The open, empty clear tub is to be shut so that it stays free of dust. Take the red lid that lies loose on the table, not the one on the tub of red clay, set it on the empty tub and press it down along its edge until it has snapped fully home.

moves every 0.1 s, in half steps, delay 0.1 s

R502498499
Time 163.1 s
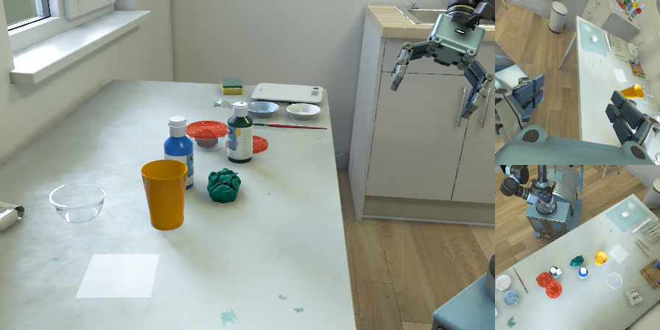C525 R581566458458564436409472531120

R498500504
R491504514499504498500
R475512532499508498500
R459520554499510496500
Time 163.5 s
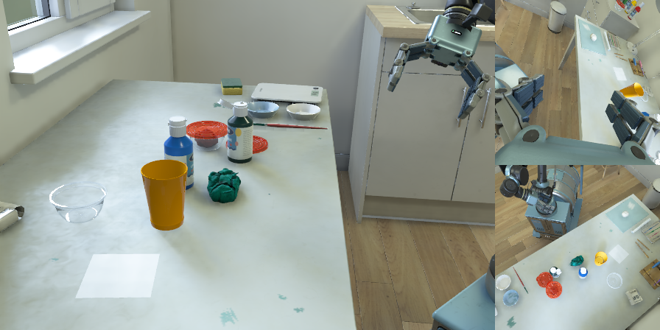C525 R579568461457564436410473533120

R448528574498514494500
R440532584496516493500
R437532589498518491500
R434534589499518493500
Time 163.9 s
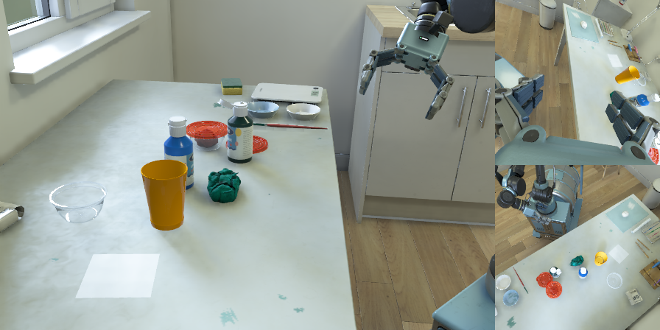C525 R567574478454565439412478543120

R436534588499518493500
R436534588498518494500
R437532589499518493500
R437532589499518493500
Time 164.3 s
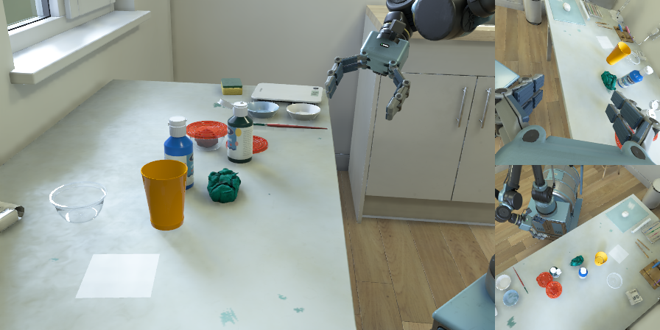C525 R554581496450566443417484554120

R437532589499518493500
R437534589496518493500
R437534589496518493500
R436534588499518493500
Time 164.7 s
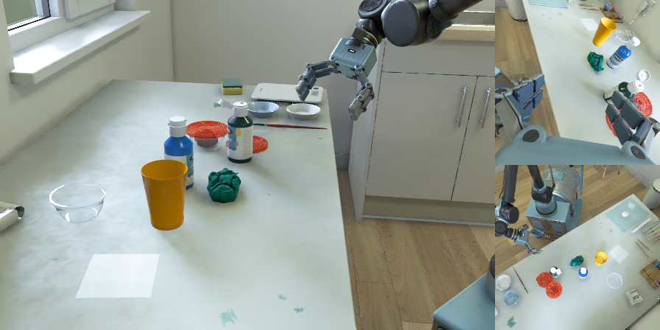C525 R540589514447567447423490564120

R436532588499518493500
R436532588498518494500
R436532591498518494500
R436532588499518493500
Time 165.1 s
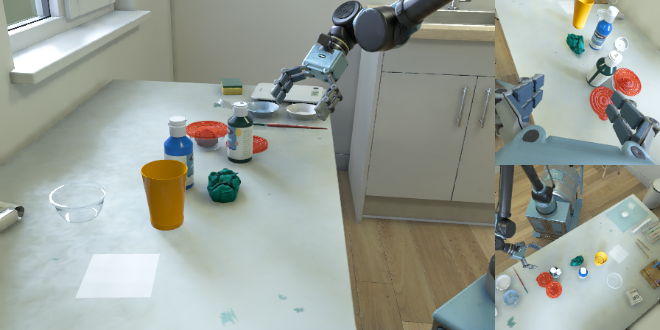C525 R527596532445568452431495572120

R439530585499518493500
R444528578498516494500
R456522562499512496500
R470514542500510497500
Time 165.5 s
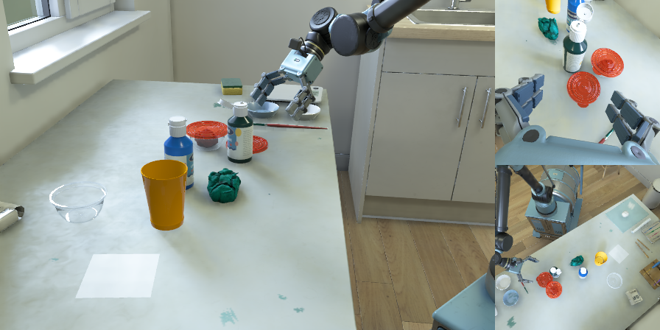C525 R516602548443570457439500579120

R485504519
hold
R500496500
hold
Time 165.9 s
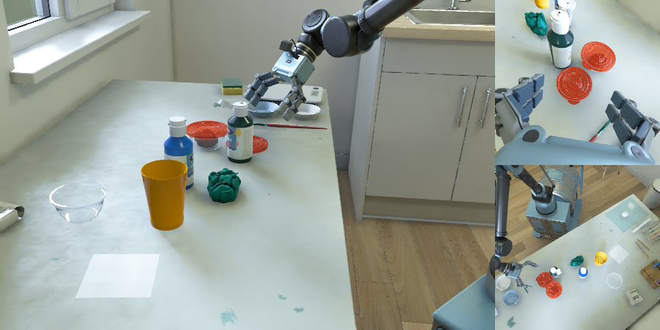C525 R513603551443571458441500581120

hold
hold
hold
R503496497
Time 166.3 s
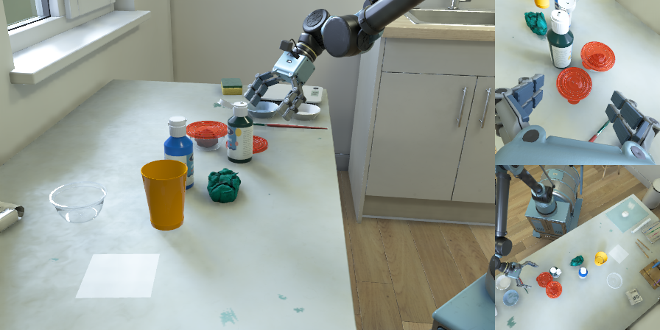C525 R514603551443571458441500581120

R503494497
hold
hold
R500498497
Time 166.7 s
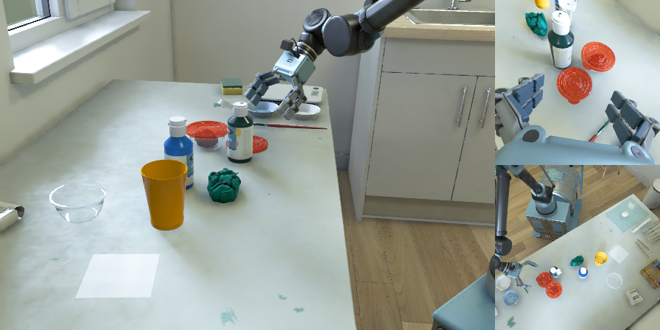C525 R514603551443571459441500581120

R493506492
R484516485
R469534474
R460546463
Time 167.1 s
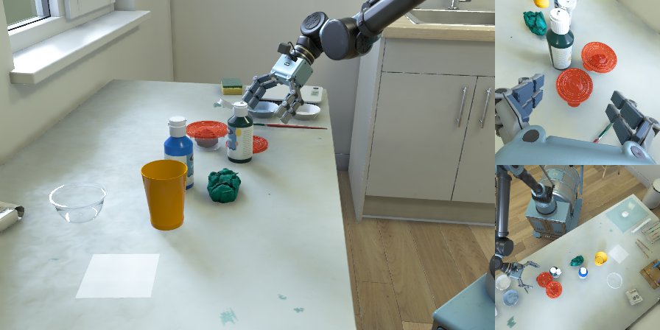C525 R511607548443571459441500581120

R457550463
R462544469
R472534477
R480524483
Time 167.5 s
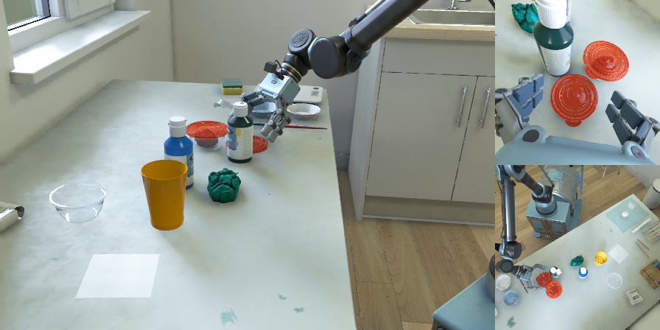C525 R503616542443571458441500581120

R487514488
R491508489
R496504495
hold
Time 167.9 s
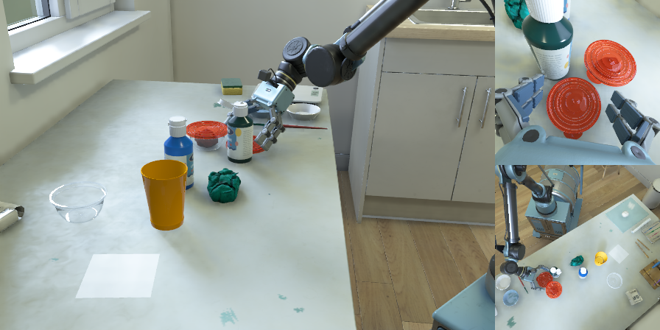C525 R500619540443571458441500581120

hold
R502496499500500500478
hold
hold
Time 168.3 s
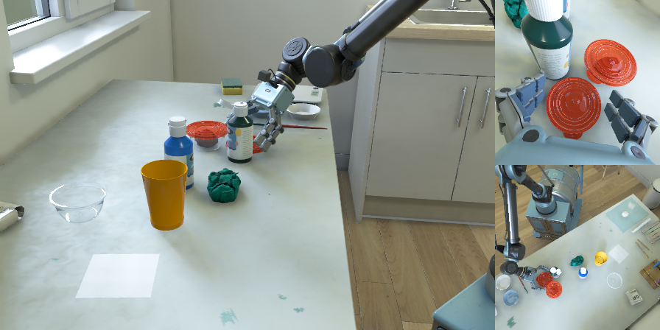C525 R500619540443571458441500581107

hold
hold
hold
R507488505
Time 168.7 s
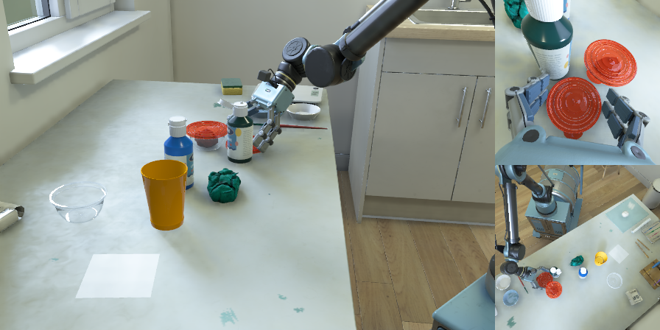C525 R500619540443571458441500581107

R516476510
R529458518
R537446524
R539436527
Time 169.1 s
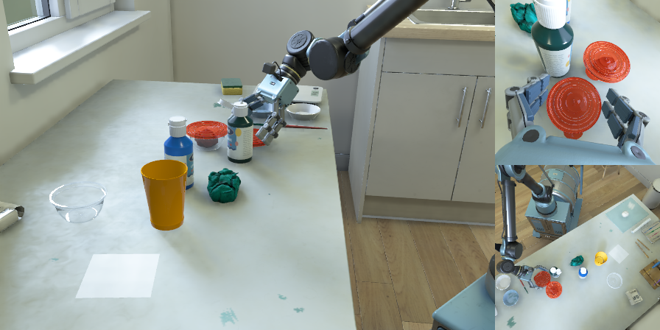C525 R505612544443571458441500581107

R531430526
R497426521500498500500
R457430521500496500500
R421444519500492500500
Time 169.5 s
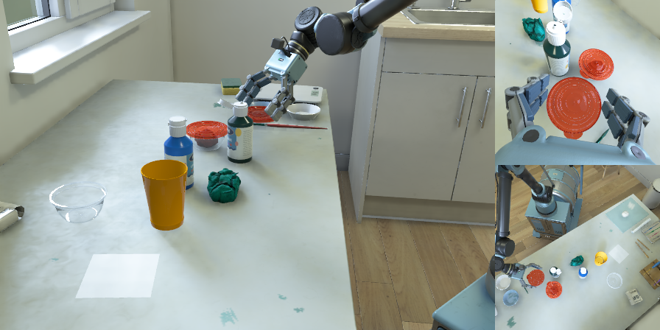C525 R505598549444571458440500580107

R401456515498492501500
R390466505500492503500
R390472495500492503500
R389476480501490502500
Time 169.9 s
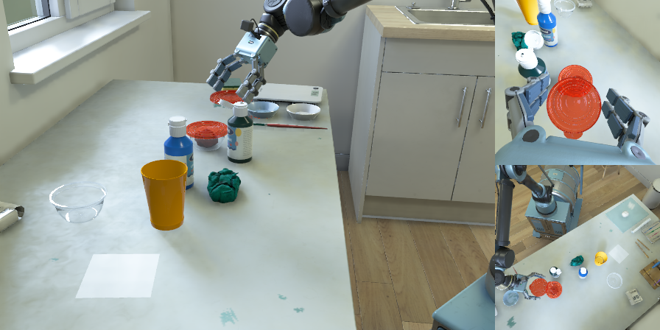C525 R485591551447571454435500576107

R392482464501490502500
R397484449500490503500
R403488441500492503500
R407492433498490501500
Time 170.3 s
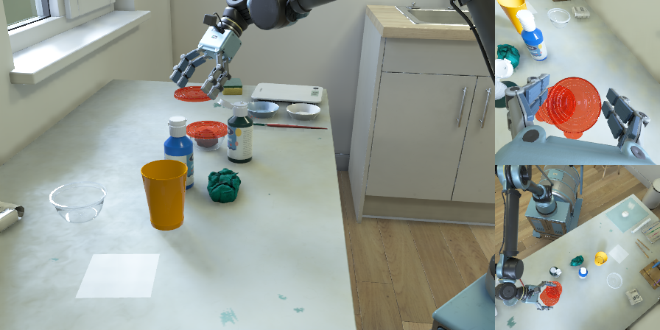C525 R464588543450571450430500571107

R410494424500490500500
R415496420500490500500
R421496415500490503500
R425500411500490503500
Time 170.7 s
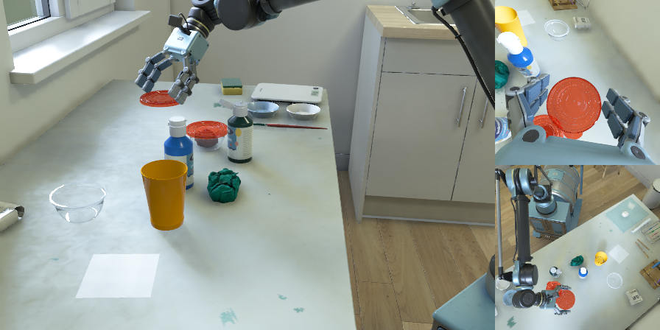C525 R447587527454571447425500566107

R433502405498490501500
R443506401500490500500
R450508397500490500500
R462512393500490500500
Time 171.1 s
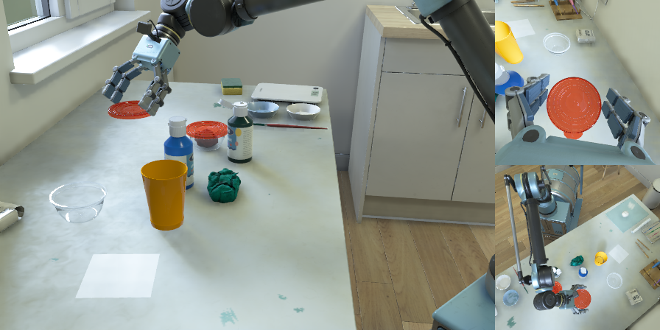C525 R435588508458571444420500560107

R471514390498490501500
R483516390500490503500
R490518392500490500500
R500520397500490500500
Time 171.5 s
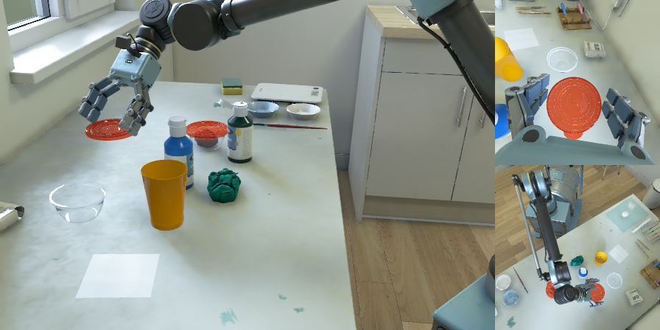C525 R430592486461571441416500554107

R505520408500492500500
R509512431500494500500
R506508455
R504502480
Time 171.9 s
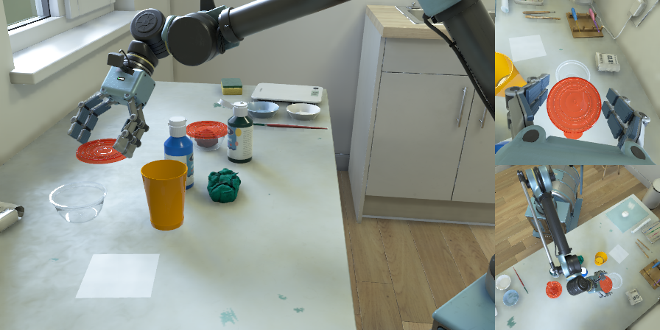C525 R431596472464571439414500551107

hold
hold
hold
R495502488499498498500
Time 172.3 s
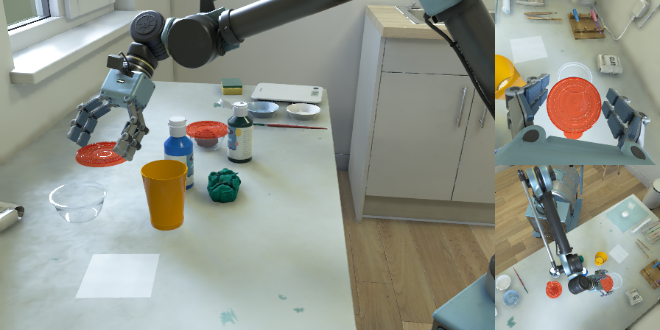C525 R431596471464571439414500551107

R487508476497498497500
R476516457498496494500
R470522444495494491500
R465526435494492490500
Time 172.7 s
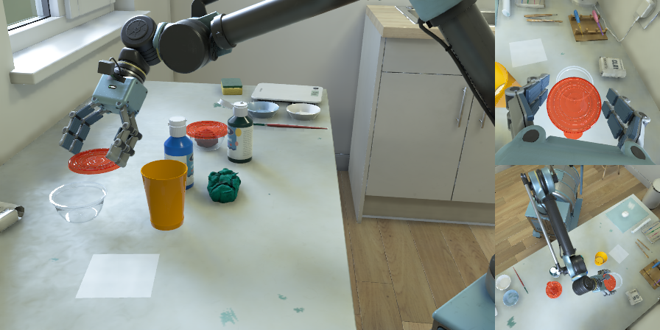C525 R427599463469571437413505548107

R467524438495494491500
R476520454496496493500
R485518471
R492518488
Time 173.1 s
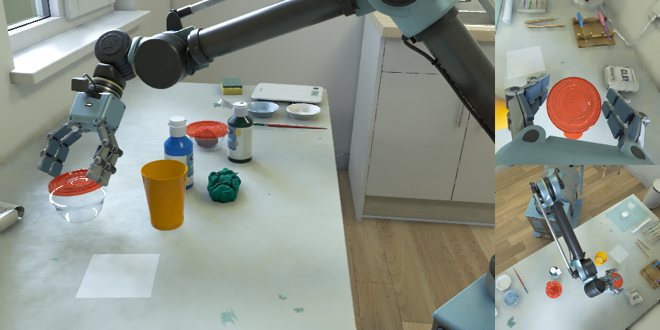C525 R422604454475571434411511545107

R499512493
R503506497
R505500496
R505498496
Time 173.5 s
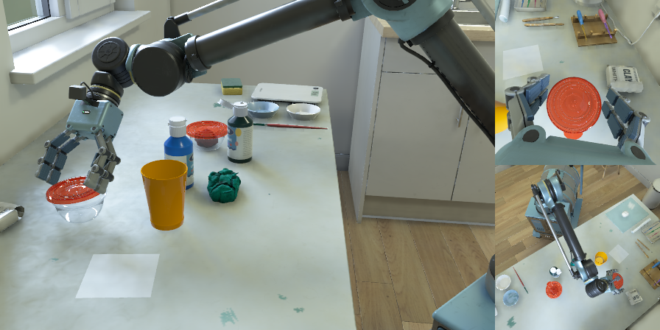C525 R422606453475570434411511545107

R505498496
hold
R503498497
hold
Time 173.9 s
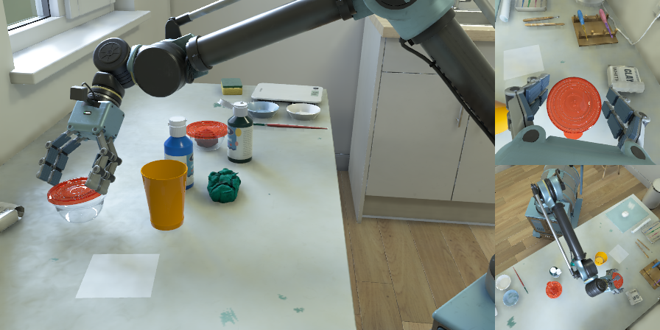C525 R422607453475570434411511545107

hold
R502496499
hold
hold
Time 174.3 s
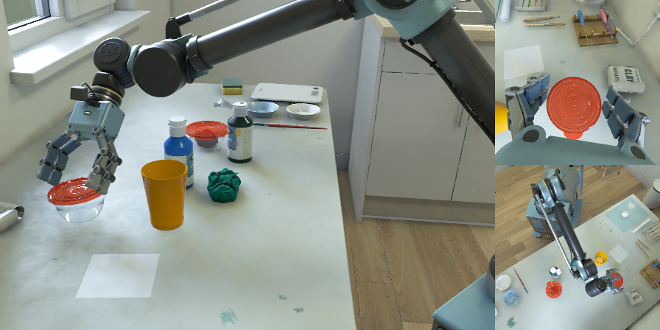C525 R422606453475570434411511545107

R502500499
R502502499
R502504499
hold
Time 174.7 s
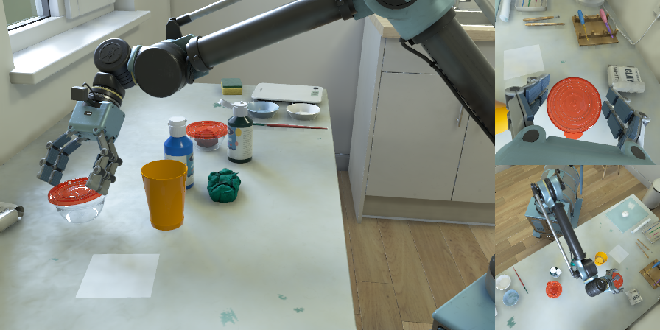C525 R422607453474570434411510545107

R502504499
hold
hold
R499498498
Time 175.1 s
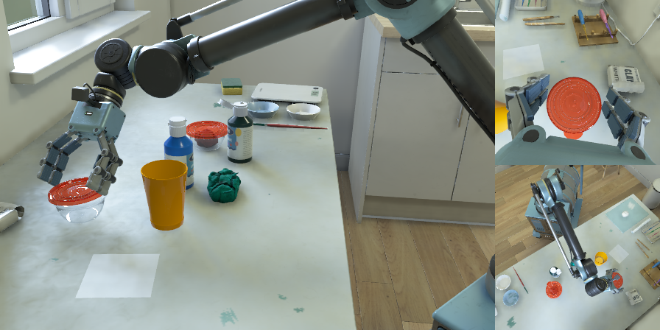C525 R422607453474570434411510545107

R497494500
R498494501499510498500
R500494500501520502500
R500496500503528503500
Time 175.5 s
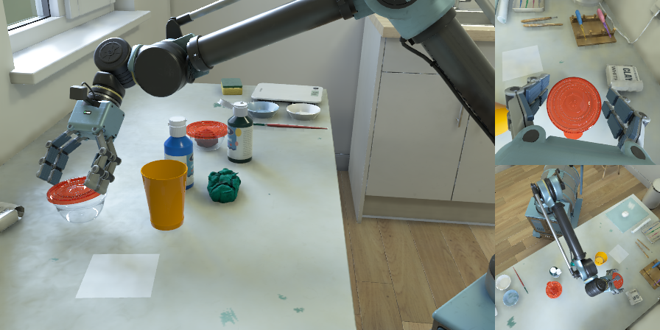C525 R422606453470570435415511551107

R500498500503526503500
R503500500501518502500
R503500497
R503498495
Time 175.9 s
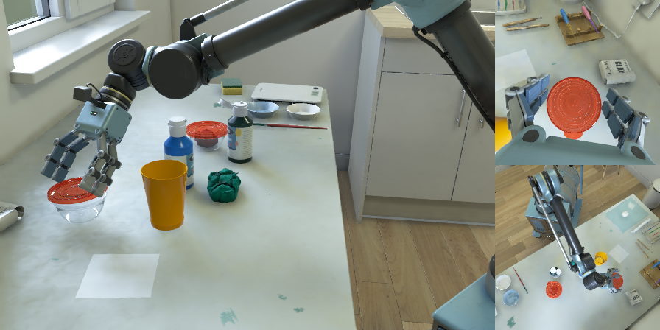C525 R422607453461570441422509562107

R505498496
hold
hold
hold
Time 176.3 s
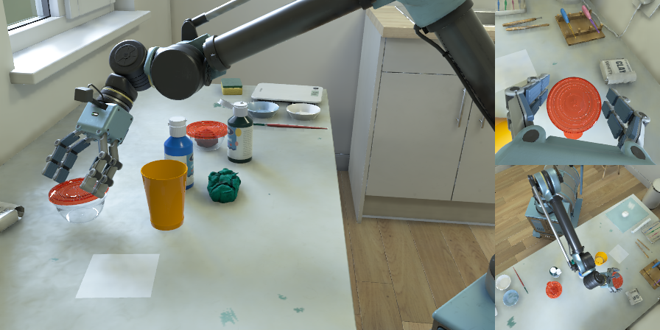C525 R422607453461571440422509561107

R502500496503500503500
R502500496504500505500
R502502496504500505500
R503502497504500505500
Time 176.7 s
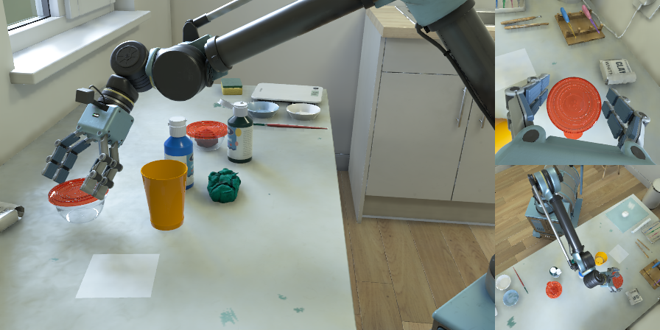C525 R423607453460571442421506562107

R503500497504500505500
R503498497505500506500
R502498499504500505500
R503498497504500505500
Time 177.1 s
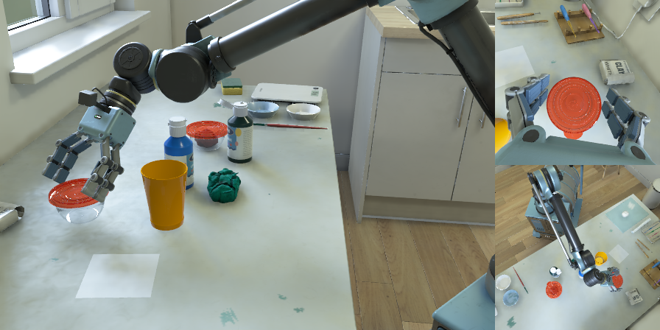C525 R423607452457571444421502562107

hold
hold
hold
R502498499500500500510
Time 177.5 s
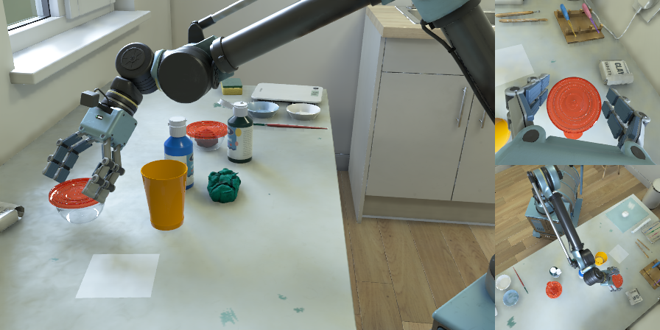C525 R423607452457571444421500562107

hold
hold
hold
R502492499
